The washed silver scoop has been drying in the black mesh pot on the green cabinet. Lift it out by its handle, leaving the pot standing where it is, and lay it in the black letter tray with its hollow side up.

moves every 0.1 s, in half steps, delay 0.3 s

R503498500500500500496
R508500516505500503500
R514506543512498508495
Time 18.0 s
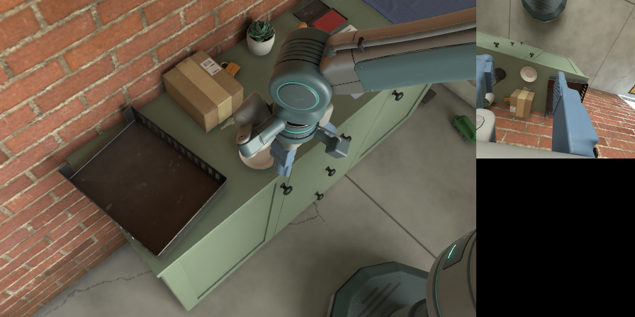C563 R522666332500600500425500434090e603557307

R526512572519498513500
R531516594524496516496
R534518604527496520500
R534520610529494520496
R535520611529494520500
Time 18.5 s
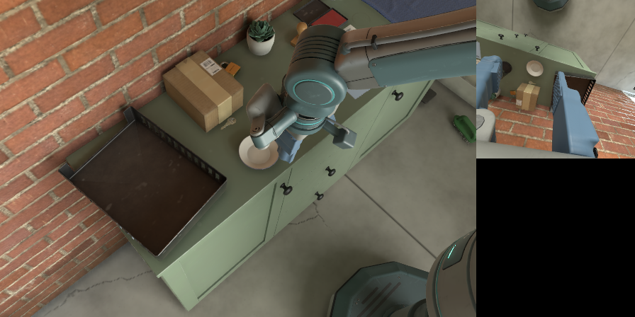C563 R525668342494599509426502433079e606556308

R535520611527492520496
R535518611524492519500
R536518613522492518496
R536520610520494517500
R536520610518492519497
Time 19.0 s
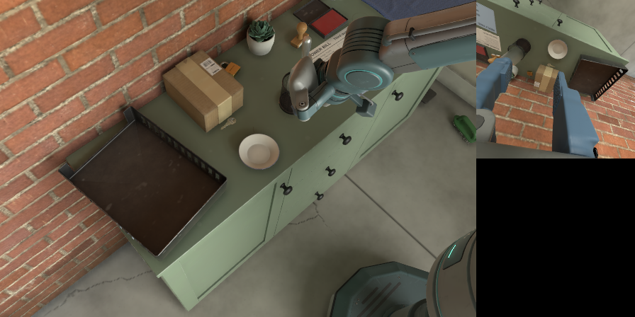C563 R532674370476593529430505429070e612554313

R536518610517492520500
R536516613518492519496
R535514608517492520500
R533512603514492520496
R529510588508492519500
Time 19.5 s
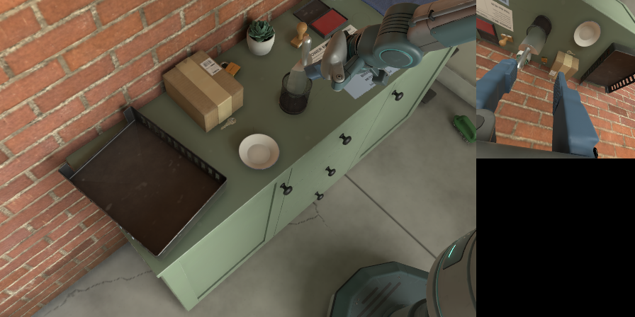C563 R541680397460582541434505425060e614556324

R522508570506492516500
R514506543502494512500
R507500518
hold
hold
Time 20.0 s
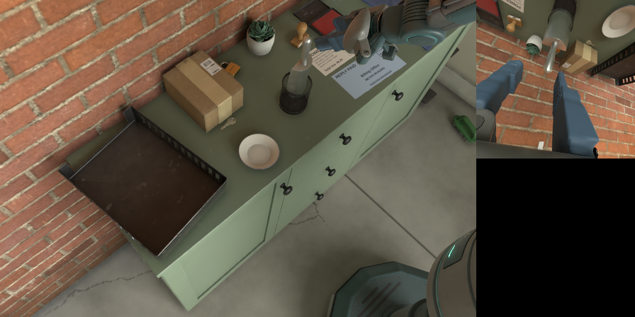C563 R547684419445571543439500421055e617563340

hold
hold
hold
R502496496
hold
hold
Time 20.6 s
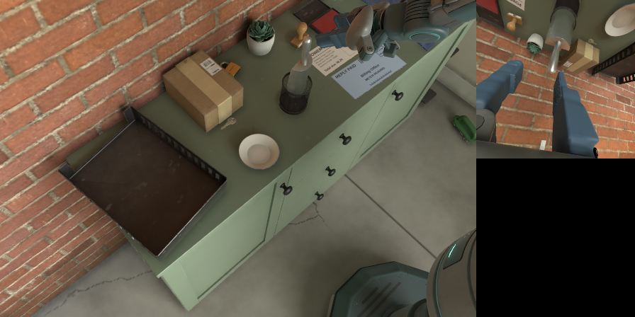C563 R547684421443571543440500420055e617564342

hold
R485522504500500500493
R471544511500500500487
R464554519
R469542523500500500488
R481530518
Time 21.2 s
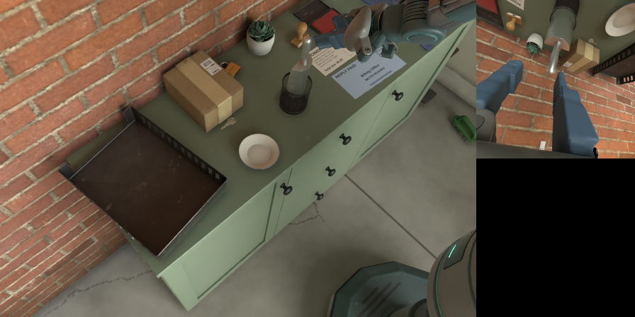C563 R546686421444571543440500420054e616564343

R489520515
R495508507
hold
hold
R502498499500500500464
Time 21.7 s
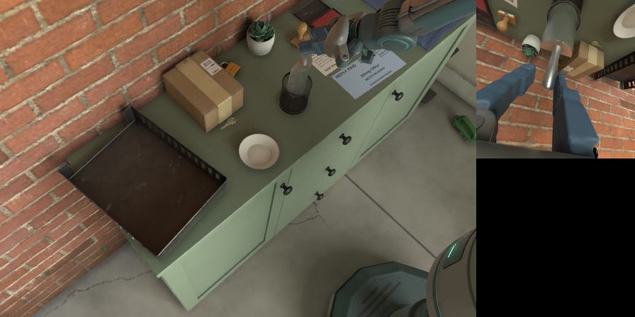C563 R540696426444571542440500420035e609573351

hold
hold
hold
hold
hold
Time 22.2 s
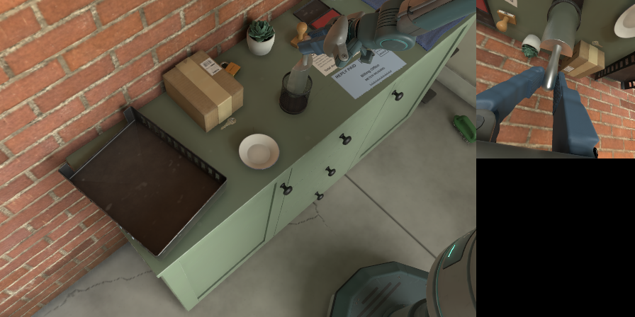C563 R540696427444571542440499420021e609574352

R502498496503500500500
R506500492504500505500
R510500490506500508500
R512500490508500509500
R511502491506500508500
R508500494504500505500
R506500495503500503500
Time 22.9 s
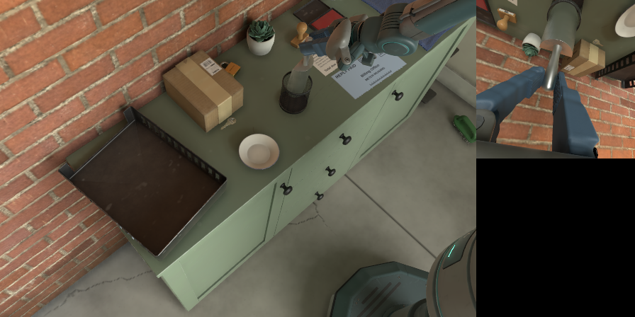C563 R541696426442568544440500420021e609573352

R505500493
R505500493503500503500
R506500495
R505500496501500502500
R505500496501500502500
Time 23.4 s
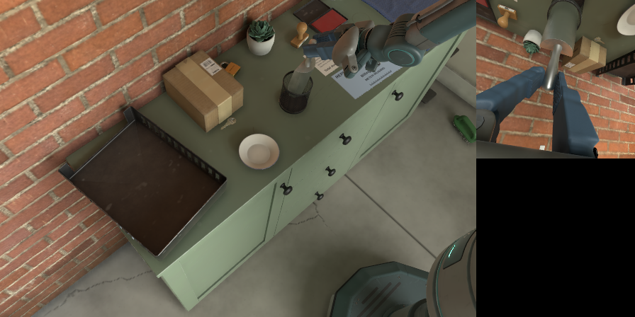C563 R542696424438563547439500420021e610573352

R505500493503500503500
R506502495
R505500496501500502500
R505500496501500502500
R505500493501500502500
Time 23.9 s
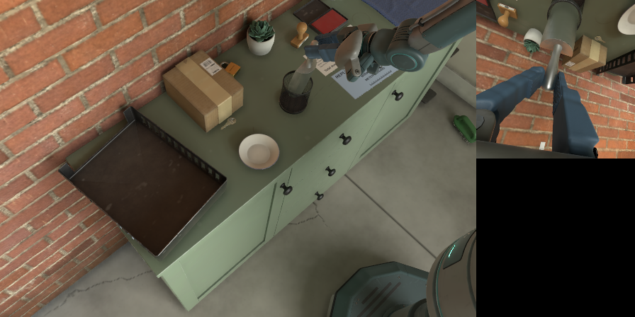C563 R543696424437561548439500420021e610574353

R505502493501500502500
R503500495501500502500
R503500495501500502500
R503500495501500502500
R505500493503500503500
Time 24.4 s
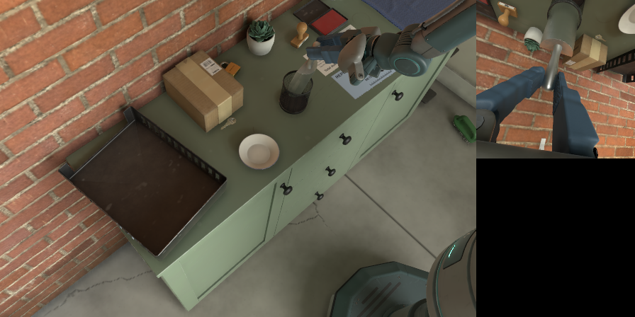C563 R544696423435558549439500421021e611574353

R506500495
R505500496501498502500
R505500496501498502500
R503500495
R503500495503500500500
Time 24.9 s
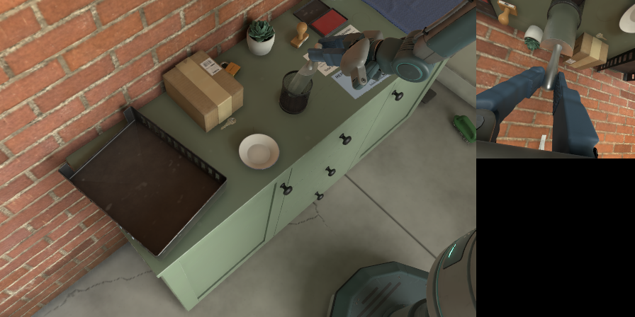C563 R545696422434556550439500421021e611575354

R503500495503500500500
R506500495503500503500
R505500496
R505500496501500502500
R503500495503500500500
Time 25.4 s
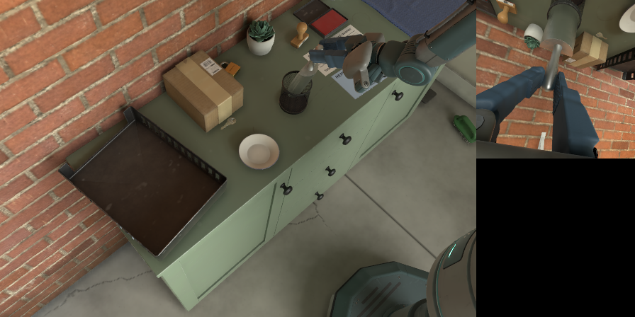C563 R546697422432553551440500420021e611575355

R506500495503500500500
R505500496503500500500
R505502496501500502500
R505500496504500502500
R505500496
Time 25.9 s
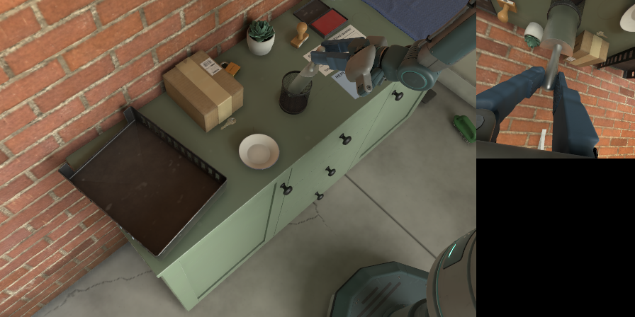C563 R547697421431551552440500420021e611576356

R505500496503500500500
R503500495503500500500
R503500495503500500500
R502500496503500500500
R505500496503500500500
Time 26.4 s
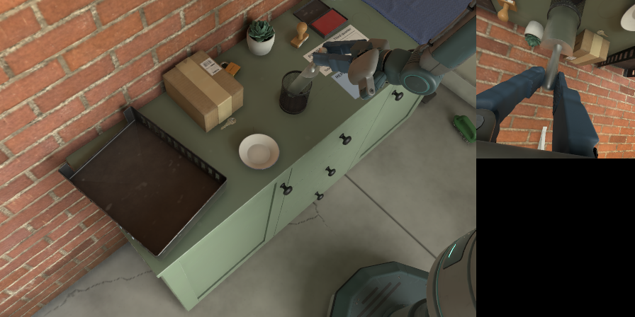C563 R548697420430548553440499420021e611577357

R505500496504500502500
R505500496
R502500496504500502500
R502500496
R505500496504500502500
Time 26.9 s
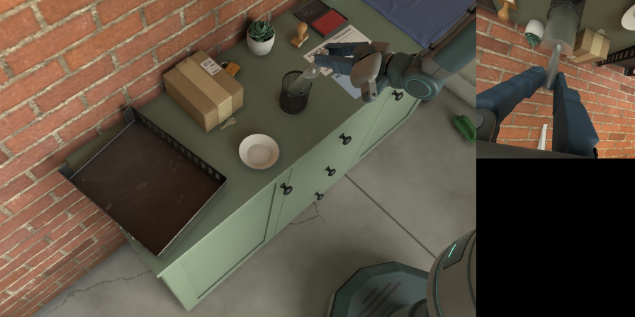C563 R549698420429545554440499420021e611578358

R505502496
R503500497504500502500
R502500499503500500500
hold
hold
